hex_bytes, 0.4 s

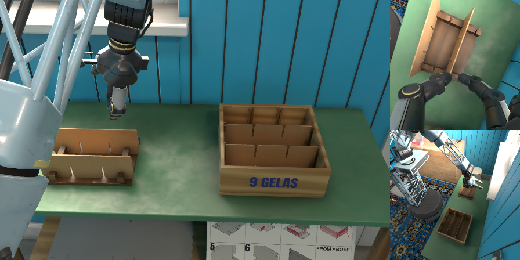R -203 610 824, -24 97 6, -27 -12 95, 12, tips 0 -19 176, 30 126 156, 0 16 178, -30 125 157. Camera 773, 0 64 77, 100 0 0

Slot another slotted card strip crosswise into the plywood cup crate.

A0787289486E8DFB48ECC800800800800800800800800800800800800
